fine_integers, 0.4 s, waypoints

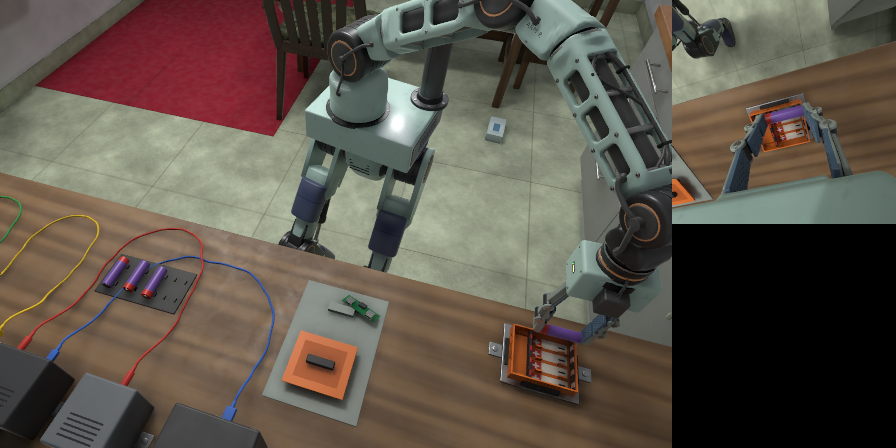R 344 543 922, 0 1 -100, -20 98 1, 64. Base. Camera 807 365 1582, -55 -30 -78, -48 88 1
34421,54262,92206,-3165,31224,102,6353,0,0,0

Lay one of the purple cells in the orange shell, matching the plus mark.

34822,54167,91708,-3106,31258,165,5411,3,-7,0
